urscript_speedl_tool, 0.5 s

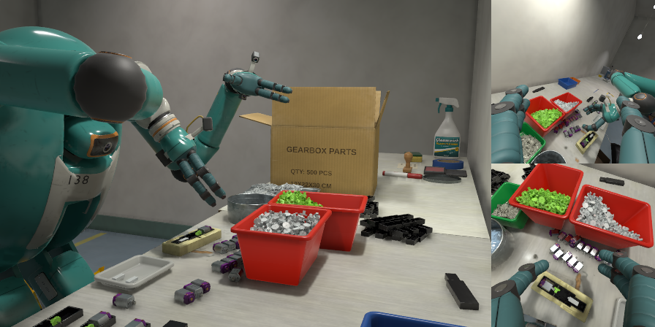R -56 205 923, 62 78 -11, -1 -13 -99, 73, tips 0 -45 142, 12 45 145, -12 45 145. L 27 0 1153, 21 7 -97, -94 -27 -22, 126, tips 0 75 145, 12 -74 147, -12 -74 147. Camera 316, 0 16 99, 100 0 0

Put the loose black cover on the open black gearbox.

speedl(in_tool([0.158, 0.092, 0.074, -0.07, 0.38, 0.18]), a=5) # right
rq_move(1) # right
set_thumb([0.000, -0.039, -0.001]) # right
set_index([0.000, 0.043, 0.000]) # right
set_middle([0.000, 0.044, 0.000]) # right
speedl(in_tool([0.000, 0.000, 0.000, 0.00, 0.00, 0.00]), a=5) # left
rq_move(0) # left
set_thumb([0.000, 0.000, 0.000]) # left
set_index([0.000, 0.000, 0.000]) # left
set_middle([0.000, 0.000, 0.000]) # left
